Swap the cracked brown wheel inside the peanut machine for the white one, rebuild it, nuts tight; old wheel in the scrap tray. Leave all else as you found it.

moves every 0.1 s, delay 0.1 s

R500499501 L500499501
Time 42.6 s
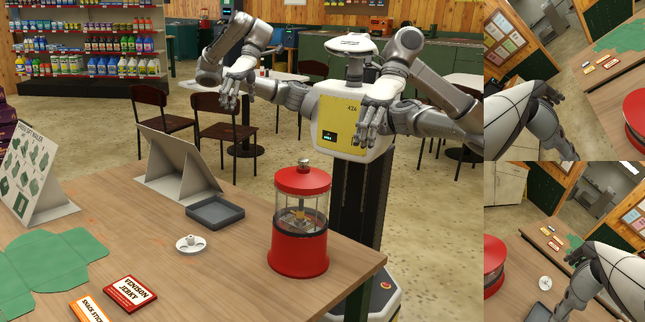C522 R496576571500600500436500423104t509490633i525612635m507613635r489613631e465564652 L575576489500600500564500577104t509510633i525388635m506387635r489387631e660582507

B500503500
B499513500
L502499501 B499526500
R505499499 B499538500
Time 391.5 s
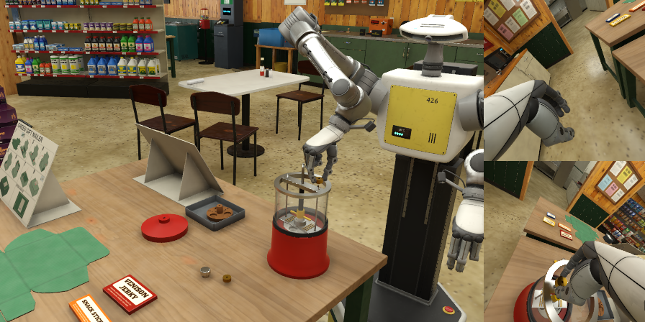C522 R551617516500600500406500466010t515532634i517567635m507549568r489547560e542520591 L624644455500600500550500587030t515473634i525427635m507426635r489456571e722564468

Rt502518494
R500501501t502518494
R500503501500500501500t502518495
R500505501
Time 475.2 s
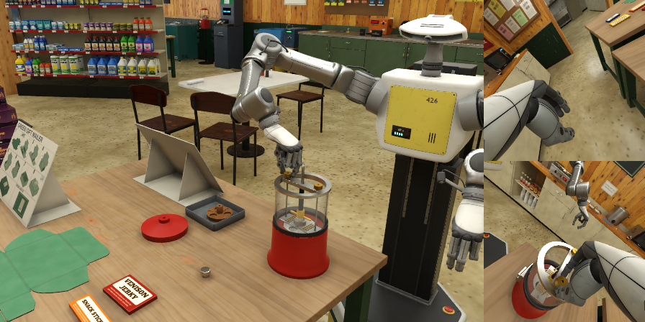C522 R531621538500600500581500442011t516532634i517569636m507548568r489547560e517544630 L624644455500600500550500587030t515473634i525427635m507426635r489456571e722564468

R501500501500446500500t500499500
R501500500500443500500t500499500i500500499
R501499500501443500500t500497500i500502499e510508443
R501498501501443501500t500496500i500503500
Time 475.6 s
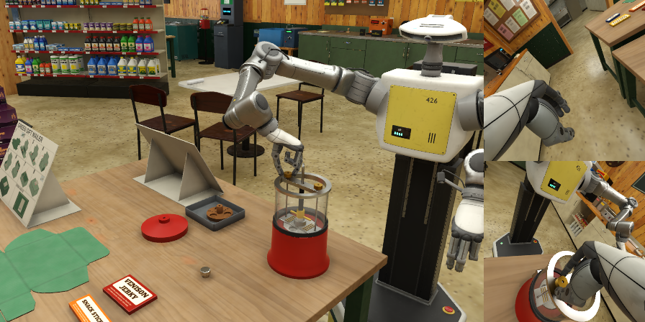C522 R531622538501600499599499516014t515530634i517571635m507548568r489547560e518549611 L624644455500600500550500587030t515473634i525427635m507426635r489456571e722564468

R501498501501443502500i500503500
R501499501501444501500t500499500m500499505r500498504
R501499501501444501500i499502500m500498507r500499506e518494462
R501499501501443502500t500499500m499499509r500499506
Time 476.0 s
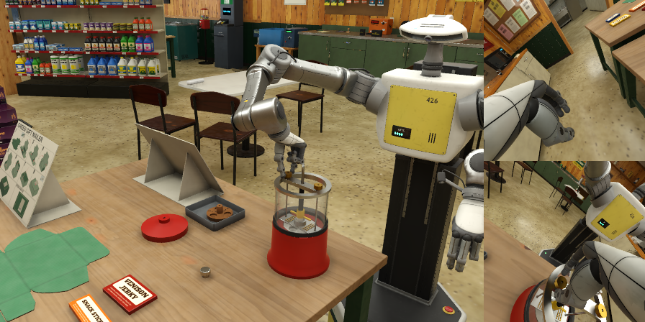C522 R531622538501600499558500582017t515527634i517574635m507547572r489545564e523548596 L624644455500600500550500587030t515473634i525427635m507426635r489456571e722564468

R500498501501443502500m499500507r500499506
R500499501501443502500m500500502
R500499500501444501500m500500502r500498504e512482492
R500499501501444501500m500500502r500499502
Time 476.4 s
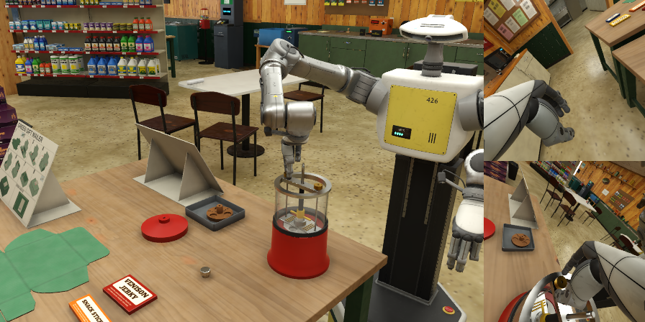C522 R531622538501600500482500598018t515526634i517575635m507546577r489544570e528542591 L624644455500600500550500587030t515473634i525427635m507426635r489456571e722564468

R500498501500443501500
R500498501500443501500m500501502
R500498501499443501500e499482521
R500499501499444501500
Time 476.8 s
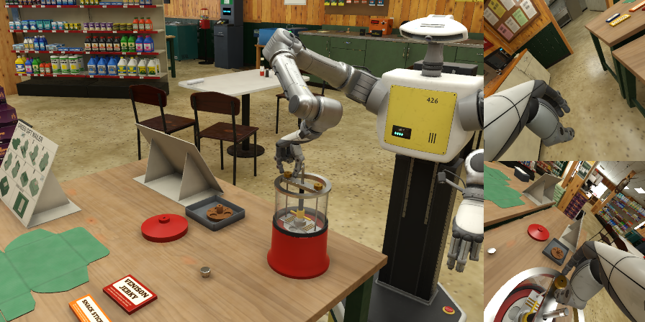C522 R531622538500600500423500564019t515526634i517575635m507547580r489543571e529536595 L624644455500600500550500587030t515473634i525427635m507426635r489456571e722564468

R500499501499444500500
R500498501500443500500
R500498501500443500500e487497548
R501499501499443500500
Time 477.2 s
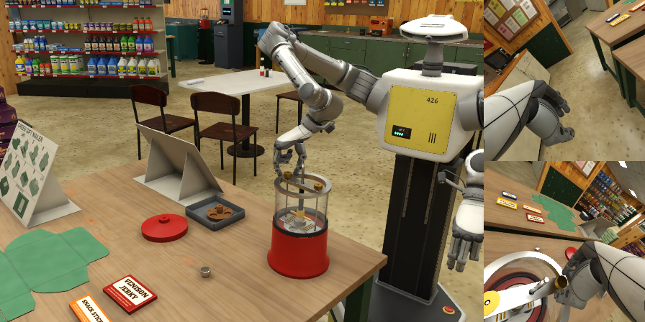C522 R531622538500600501402501480019t515526634i517575635m507547580r489543571e525531614 L624644455500600500550500587030t515473634i525427635m507426635r489456571e722564468

R501499502498443500500
R501499502498444500500e489513555
R500499502499448499500
R501499501499453499500
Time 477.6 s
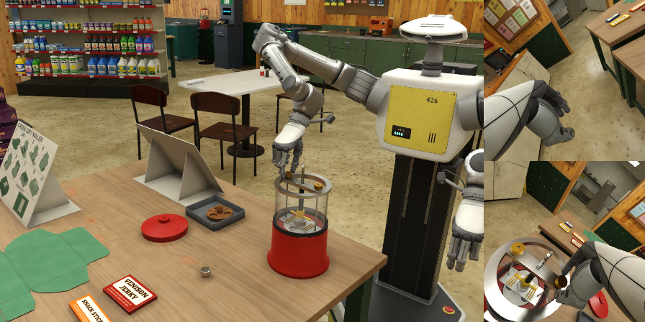C522 R531622538500600501437501422019t515526634i517575635m507547580r489543571e521534630 L624644455500600500550500587030t515473634i525427635m507426635r489456571e722564468

R500498501498463499500
R499498500497480499500
hold
hold
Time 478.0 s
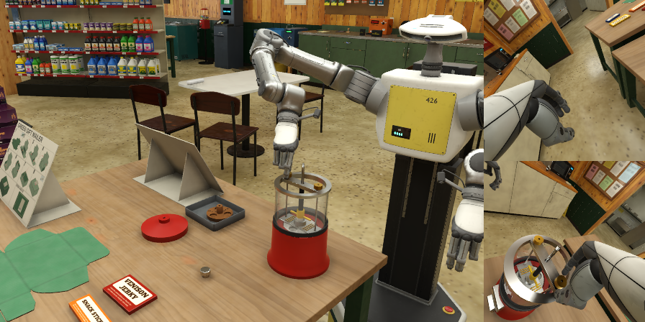C522 R531622538500600500475500403019t515526634i517575635m507547580r489543571e519540641 L624644455500600500550500587030t515473634i525427635m507426635r489456571e722564468

hold
hold
R501499501500500500500
Rt501503500i500496500
Rt501507501
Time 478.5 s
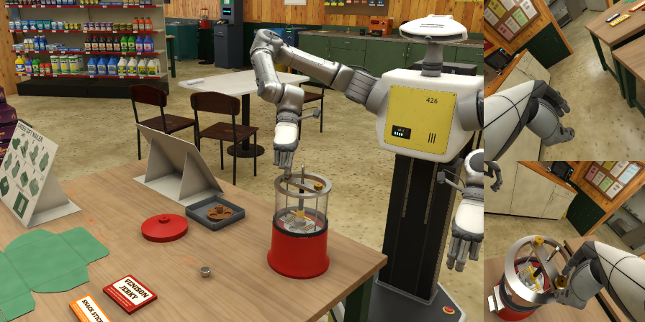C522 R531621538500600500475500403018t515527634i517574635m507547580r489543571e519540641 L624644455500600500550500587030t515473634i525427635m507426635r489456571e722564468

Rt501503501i500496500
Rt501503500i500496500
Rt500499500i500496500
Rt500504499i500497499
Rt501510498i501492498m500500498r500500498
Rt502517495i502486495m500500496r500500497
Rt501517495i502485495r500500497
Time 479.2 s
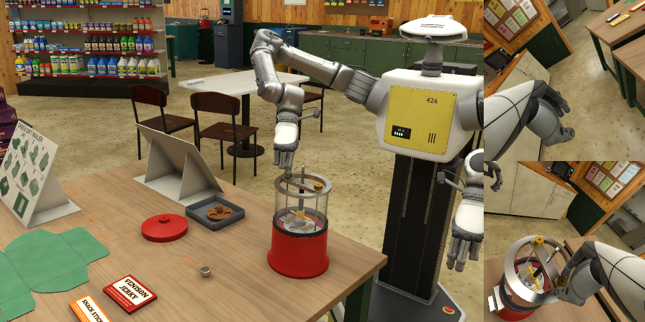C522 R531621538500600500475500403010t515532634i517569635m507547579r489543570e519540641 L624644455500600500550500587030t515473634i525427635m507426635r489456571e722564468

R501499501500502500500t501517495i502484495m500500497r500500497
R502499501500516500500t501517495m500500497r500500497
R502499501501532500500t501517495m500500497r500500497e502492479
R501499500500543501500t501516495m500500497r500501497
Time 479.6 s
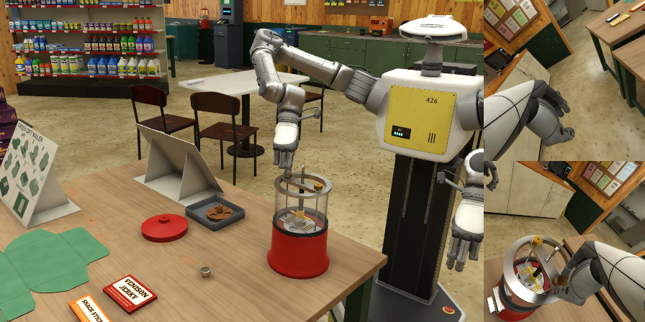C522 R531622538501600500461500408009t516533634i517569635m507547575r489543566e519538638 L624644455500600500550500587030t515473634i525427635m507426635r489456571e722564468

R501499500500551501500t501515496m500500497r500501497
R501499500500555501500t501516496m500500497r500501497
R501499500501557501500t501516496m500500497r500501497e512491439
R501499501501557501500t501516495m500500497
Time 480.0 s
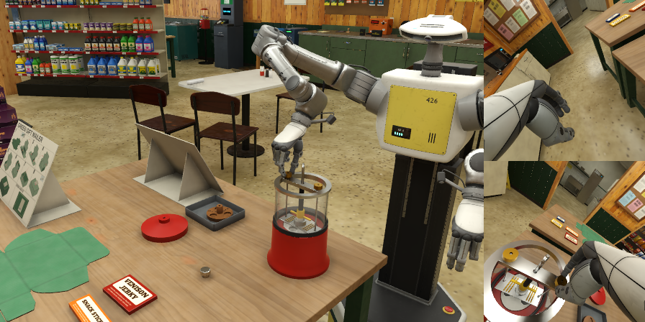C522 R531622538502600499410501456009t516533634i517569635m507547571r489545562e522534620 L624644455500600500550500587030t515473634i525427635m507426635r489456571e721564468

R501499501501557501500t501516495m500501497r500501499e516498442
R500499501501557501500t501516495r500502499e517500446
R500499501502557501500t501516495
R500499501501557501500t501517495
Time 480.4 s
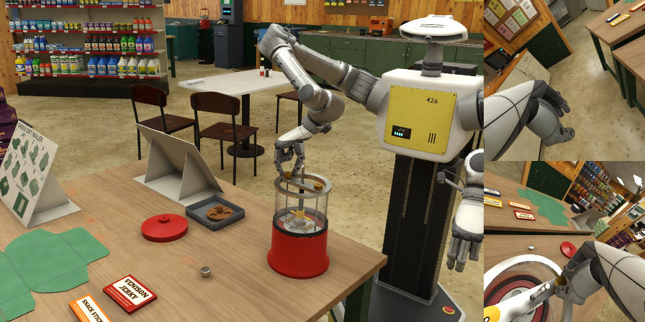C522 R531621538500600499406501534010t516533634i516568635m507548568r489546560e528534600 L624644455500600500550500587030t515473634i525427635m507426635r489456571e721564468

R500499502501557500500t501517495
R501499502501557500500t501516495e505516476
R501499502500557500500t501516495
R501499502500557500500t501516495e498517490
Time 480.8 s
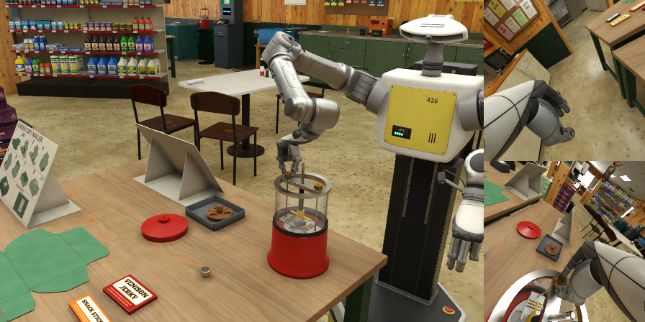C522 R531622538499600500459500591010t516533634i516569635m507548568r489547560e529540591 L624644455500600500550500587030t515473634i525427635m507426635r489456571e722564468

R500499502500557499500t500516495
R500499502500556499500t500517495
R501499502499556499500t500516495
R501499502499556500500t500517495e486512520
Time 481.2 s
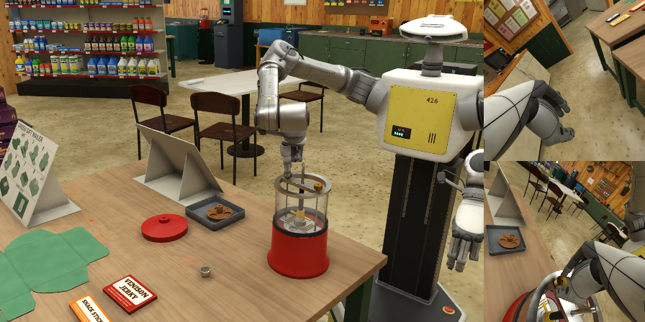C522 R531622538500600501538500592010t516533634i517568635m507548568r489547560e525547593 L624644455500600500550500587030t515473634i525427635m507426635r489456571e722564468

R501499502499556500500t500517495
R501499502499556499500t500517495
R501499502499556499500t500517495
R501499502499557499500t500517495e487499546
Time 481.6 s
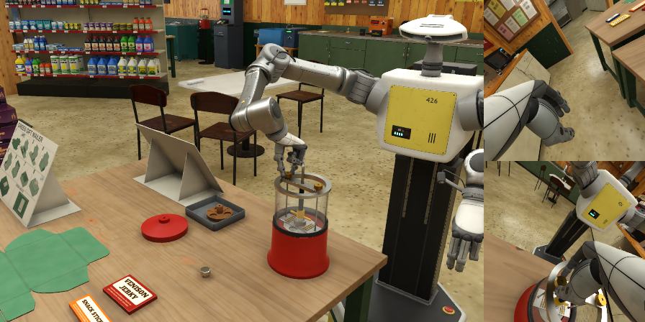C522 R531622538499600501593500537010t516532634i517568635m507548568r489547560e519549607 L624644455500600500550500587030t515473634i525427635m507426635r489456571e722564468

R501499502498556500500t500517494
R501499502498556500500t500517495
R501499502498556500500t500517495e498489549
R501499501498549500500t500517495
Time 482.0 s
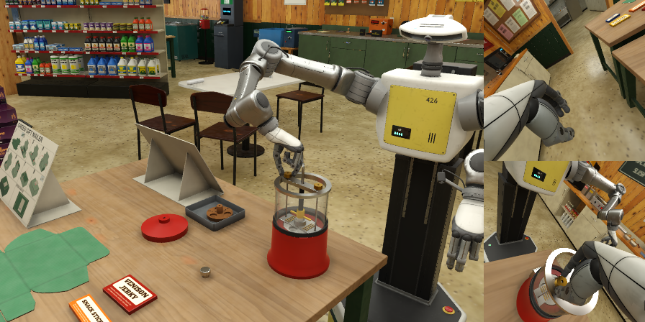C522 R531622538500600502591501459010t516532634i516568635m507548568r489547560e517545627 L624644455500600500550500587030t515473634i525427635m507426635r489456571e722564468

R501498501498528500500t500517495
Rt500517495
Rt500517495
R502499501499500500500t500517495
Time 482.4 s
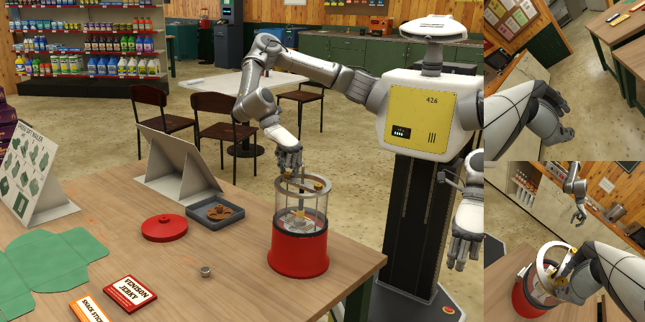C522 R531622538500600501572500430010t516532634i516568635m507548568r489547560e517543633 L624644455500600500550500587030t515473634i525427635m507426635r489456571e722564468

Rt500517495
Rt500517495
Rt500514496i502488496
R501499501500498500500t500505499i501495499
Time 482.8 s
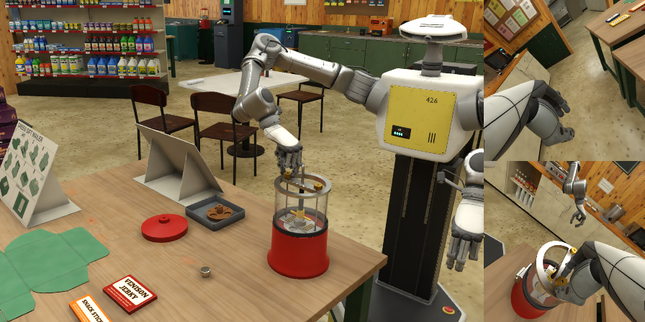C522 R531622538500600500572500430010t516532634i516568635m507548568r489547560e517543634 L624644455500600500550500587030t515473634i525427635m507426635r489456571e722564468

R501499502500494500500t500499500i500501500
R501499501500477501500
R501499501500458501500t500499500
R501499500500447500500t500499500i500501500
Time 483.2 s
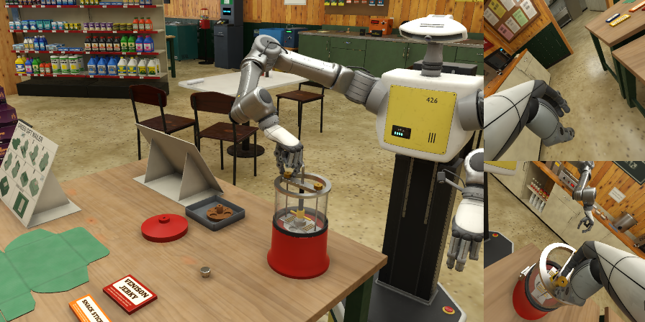C522 R531621538499600500590500456013t515530634i516570635m507548568r489547560e516546627 L624644455500600500550500587030t515473634i525427635m507426635r489456571e722564468

R501500500501444500500t500497500i500502500e505511444
R501500501501443500500t499496500i500504500
R501498501501443500500m500499502r500499502
R501498501501443501500m500499506r500498505e516501449
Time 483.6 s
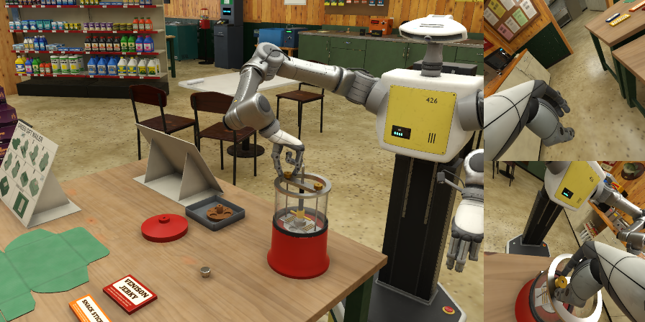C522 R531622538501600499594500533018t515527634i516573635m507548568r489547560e519550608 L624644455500600500550500587030t515473634i525427635m507426635r489456571e722564468

R501499500501443501500i500501500m500498508r500499505
R501499500502444501500i500501500m500499508r500499506
R500499501502444502500m500500503r500499505
R500498501501444502500m500500502r500499505e517486477
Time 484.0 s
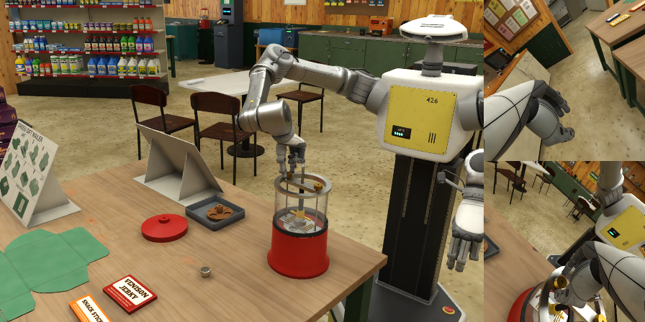C522 R531622538501600499542500591018t515526634i516575635m507546577r489545568e525547594 L624644455500600500550500587030t515473634i525427635m507426635r489456571e722564468

R500498501501443501500m499500502r500499503
R500498501500443501500r500499502
R500498501500444501500m500500502
R500499501500444501500m500501502e506480506
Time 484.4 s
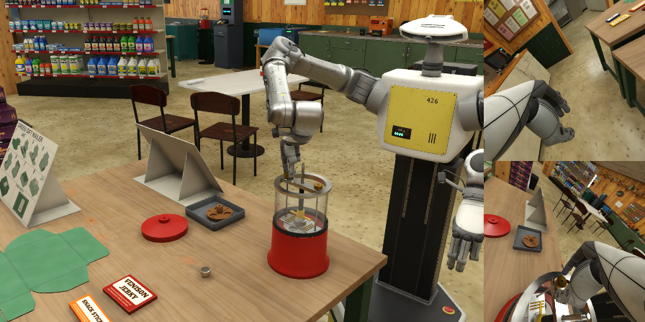C522 R531622538501600499474501597019t514526634i517575635m506546578r489544571e528542591 L624644455500600500550500587030t515473634i525427635m507426635r489456571e722564468

R500499501500444501500
R500498501500443501500
R500498501500444501500
R500498501500443501500e492488534
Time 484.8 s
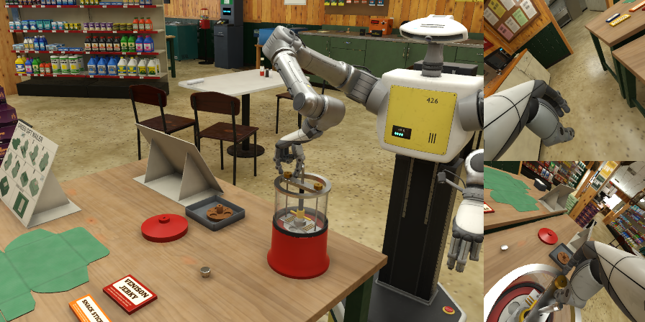C522 R531622538500600500408500540019t514526634i517575635m507547580r489543571e528533600 L624644455500600500550500587030t515473634i525427635m507426635r489456571e722564468

R500499501500444500500
R500499502499444500500
R500499502499444500500e486503553
R500499502499443500500
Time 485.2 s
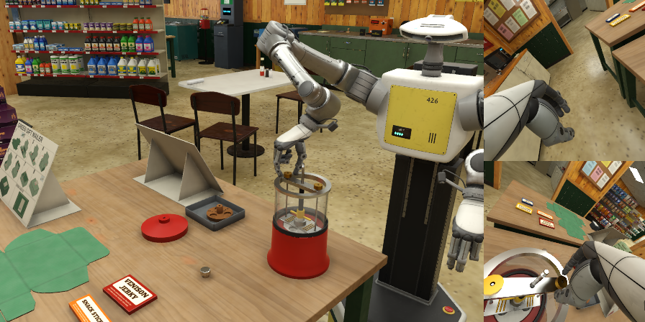C522 R531622538500600501407500462019t514526634i517575635m507547580r489543571e524532618 L624644455500600500550500587030t515473634i525427635m507426635r489456571e722564468

R501499502499444499500
R501499502499448499500e490515547
R500498502499453499500
R500498501498462499500
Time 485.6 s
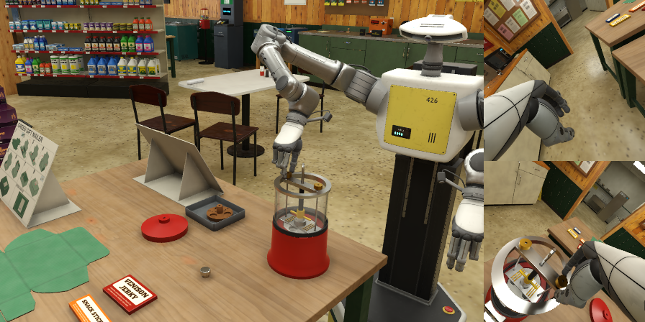C522 R532622538499600502457502410019t514526634i517575635m507547580r489543571e520536637 L624644455500600500550500587030t515473634i525427635m507426635r489456571e722564468

R499499500498479499500
R499499500498493499500
hold
hold
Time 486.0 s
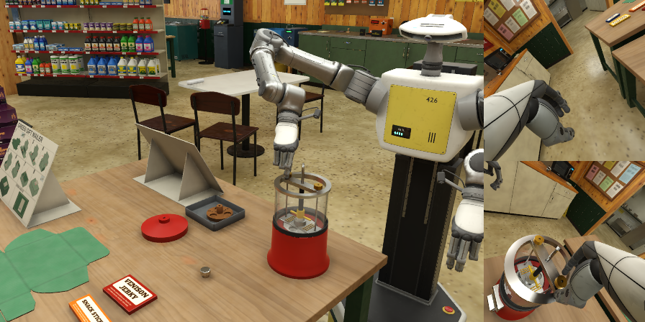C522 R531622538500600500474500403019t514526634i517575635m507547580r489543571e519539641 L624644455500600500550500587030t515473634i525427635m507426635r489456571e721564468

hold
hold
Rt501503500i500498500
Rt501506500i500496500
Ri500496500
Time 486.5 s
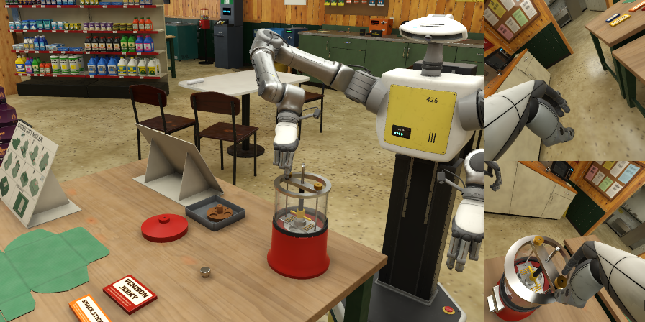C522 R531622538500600500474500403016t515529634i517574635m507547580r489543571e519539641 L624644455500600500550500587030t515473634i525427635m507426635r489456571e721564468

Rt501505500i500495500
Rt500501500i500495500
Rt500499500i500495500
Rt500506498i500495498
Rt501514496i501489496m500500497r500500497
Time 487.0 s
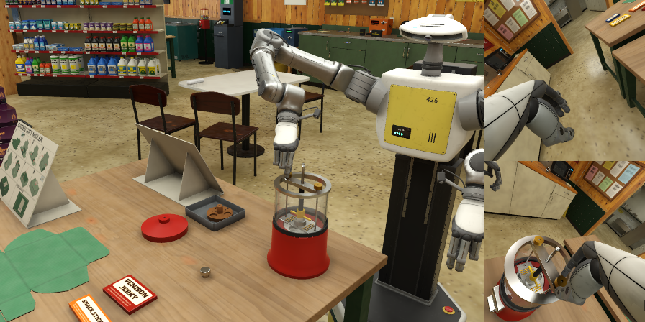C522 R531621538500600500474500403011t515531634i517569636m507547580r489543571e519539641 L624644455500600500550500587030t515473634i525427635m507426635r489456571e721564468

Rt502521494i503484494
Rt502519494m500500496r500500497
R502499501500506500500t501519494m500500497r500500497
R502499501500522500500t502518495i502484495m500500497r500500497
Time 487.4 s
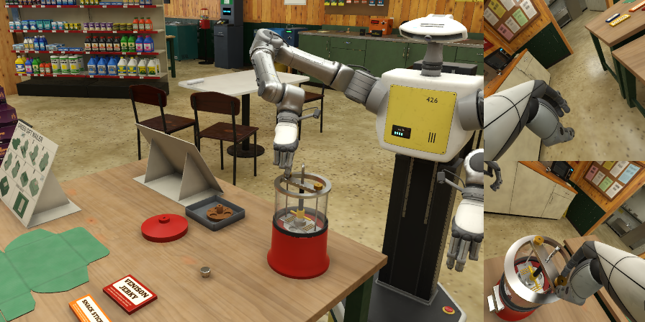C522 R531622538500600500472500404009t516533634i518569635m507547576r489544567e519539641 L624644455500600500550500587030t515473634i525427635m507426635r489456571e721564468

R502499500500537500500t501517495m500500497r500500497e507483471
R501499500500546500500t501517495m500500497r500501497
R501499500500549501500t501517495m500500497r500501497
R501499500501549501500t502517495m500500497r500501497e511488447
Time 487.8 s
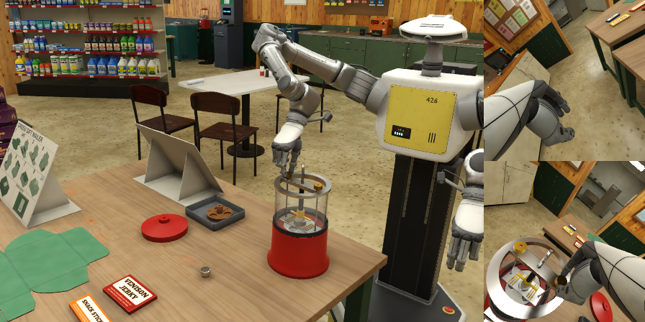C522 R531622538501600499423501436008t516534634i517569635m507547572r489544563e521533629 L624644455500600500550500587030t515473634i525427635m507426635r489456571e722564468

R501499500501549501500t502517495m500500497
R501499500501549501500t502517495m500500497r500501498
R500499500501550501500t502517495m500501498
R500499500501549501500t502517494r500502499e513503453
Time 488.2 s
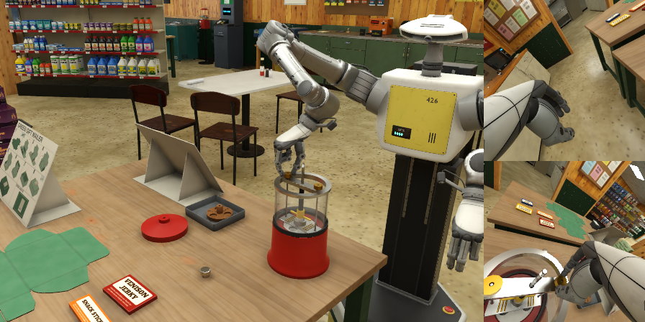C522 R531622538501600499400501499009t516533634i517569635m507548569r489545561e526531609 L624644455500600500550500587030t515473634i525427635m507426635r489456571e721564468

R500499501501547501500t502518494m500501499
R501499501501540501500t502518494
R500499501501532501500t502518495
R500499501500528500500t502518495
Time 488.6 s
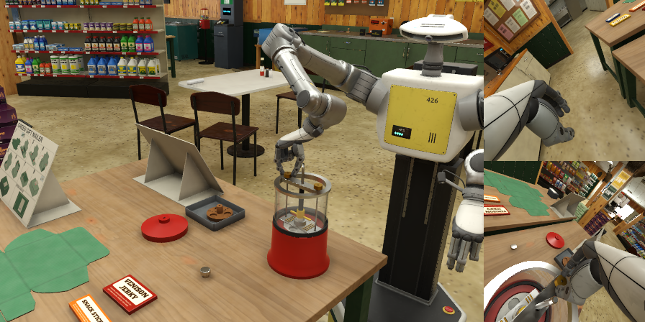C522 R531622538500600500415500553009t516533634i518569635m507549568r489547560e529534597 L624644455500600500550500587030t515473634i525427635m507426635r489456571e722564468

R500499501500528500500t502518495
R500499502500528500500t502518494
R500499501500527500500t502518494
R500500501500527500500t502518494e502509489
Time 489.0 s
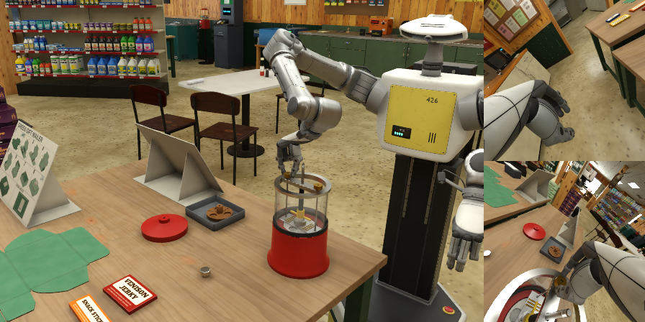C522 R531622538500600500442500582009t516533634i518569635m507549568r489547560e529537593 L624644455500600500550500587030t515473634i525427635m507426635r489456571e722564468

R500500502500527500500t502518494
R500499502500527500500t502518495
R500499502500527500500t502517495
R500500502500527500500t502518494
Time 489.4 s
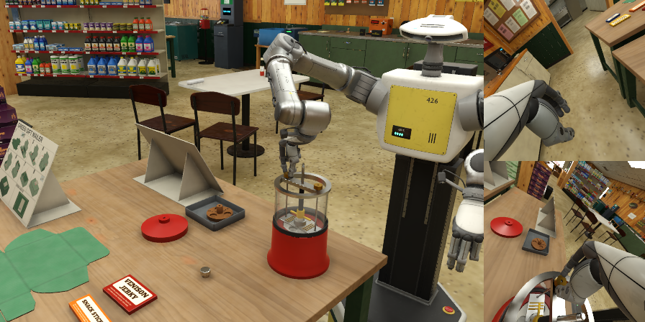C522 R531622538499600500477500597009t516533634i518568635m507549568r489547560e529541590 L624644455500600500550500587030t515473634i525427635m507426635r489456571e722564468

R500500502500527499500
R500499502499527499500
R500500502499527500500
R500500502500527500500
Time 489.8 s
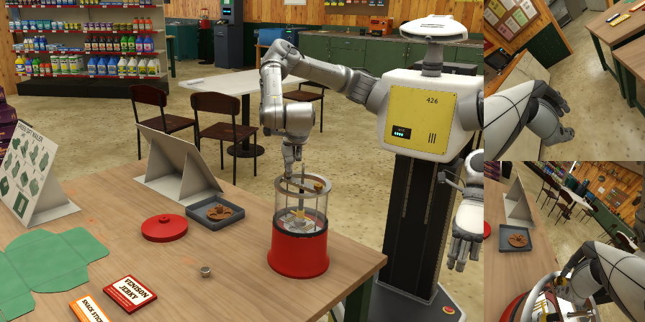C522 R531622538500600500515500599010t516532634i518568635m507549568r489547560e527545591 L624644455500600500550500587030t515473634i525427635m507426635r489456571e722564468

R500499502500527500500
R500500502500527500500e495507504
R500500502499527500500
R500499502500492500500
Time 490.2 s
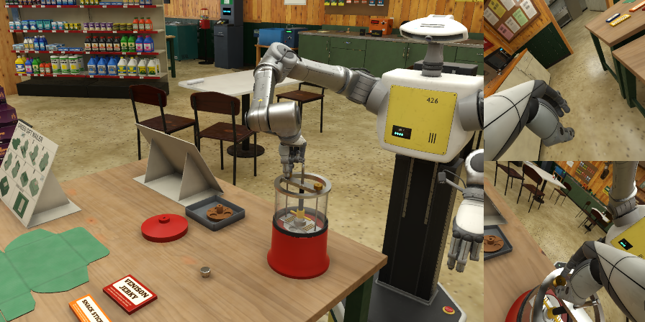C522 R532621537499600501550500586010t516532634i518568635m507549568r489547560e525547593 L624644455500600500550500587030t515473634i525427635m507426635r489456571e722564468

hold
R500499502500489500500
hold
hold
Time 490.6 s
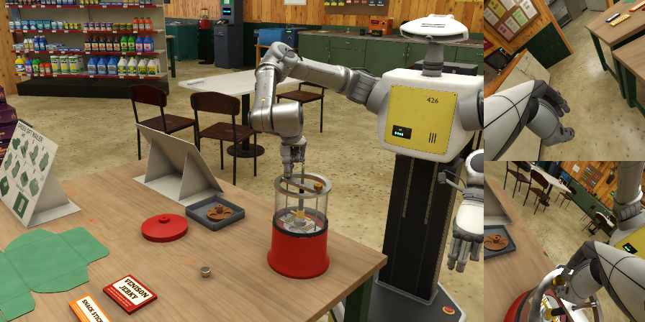C522 R532622538500600500536500593009t516533634i517568635m507548568r489547560e526547592 L624644455500600500550500587030t515473634i525427635m507426635r489456571e722564468

hold
R498499503
R497500503
R496500504500504500500
R496500504500514500500
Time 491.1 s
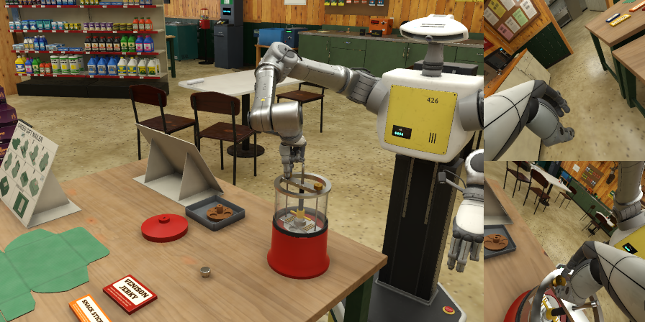C522 R532622538500600501538500593009t516532634i517568635m507548568r489547560e526547592 L624644455500600500550500587030t515473634i525427635m507426635r489456571e722564468

R496500504499523500500
R497500504499527500500
R498500504499524500500
R499500503500514500500
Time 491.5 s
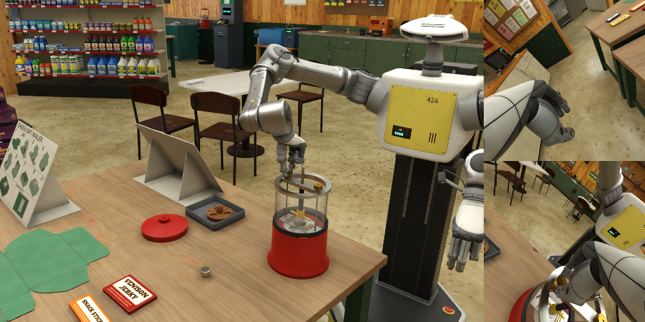C522 R531622538500600500566500576010t516532634i518568635m507548568r489547560e523549597 L624644455500600500550500587030t515473634i525427635m507426635r489456571e722564468

hold
hold
hold
R500499502
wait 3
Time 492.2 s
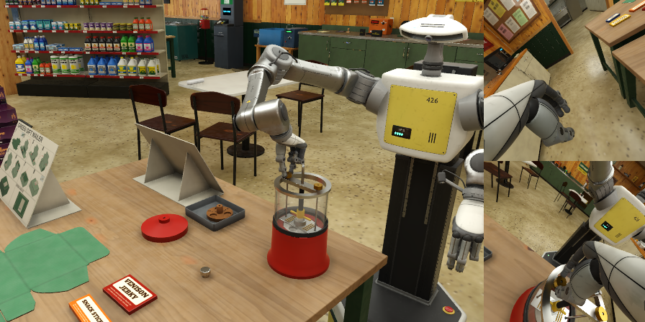C522 R531621538500600500568500573011t515532634i518568635m507548568r489547560e523549597 L624644455500600500550500587030t515473634i525427635m507426635r489456571e722564468

Rt503514496i501490497
Rt501504499i500497499
Rt500499500i500501500
hold
Ri500501500
Rt500500499i500501500
Rt499497500i500503500
Rt499493500i500507500m500499504r500498503
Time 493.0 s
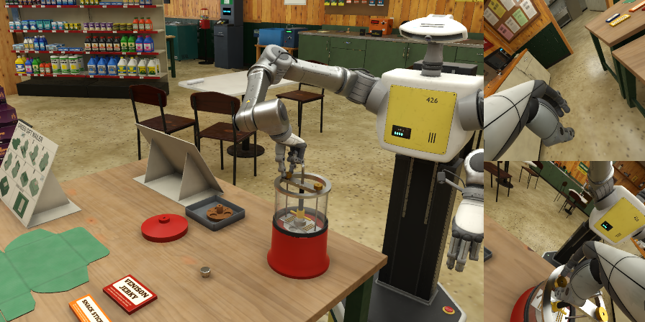C522 R531621538500600500569500573014t515529634i518570635m507548568r489547560e522549597 L624644455500600500550500587030t515473634i525427635m507426635r489456571e722564468

Rt499494500i499506500m500498507r500499505
Rt500497500m500498508r500499506
R500497501m500500507r500499506
R500489502i499501500m500501505r500499505
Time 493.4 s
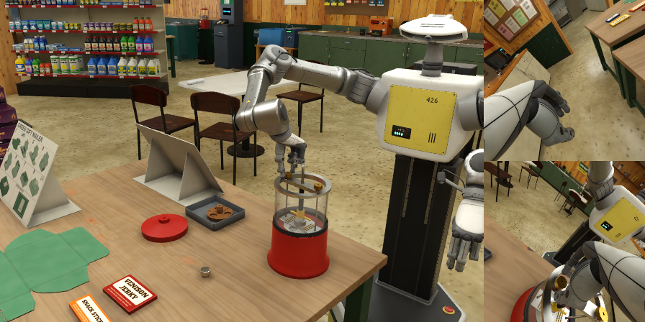C522 R531621538500600500569500573021t514524634i517576635m507546575r489545566e522549597 L624644455500600500550500587030t515473634i525427635m507426635r489456571e722564468

R500479502m500501504r500498504
R500467502
R500462502
R500467501r500500501
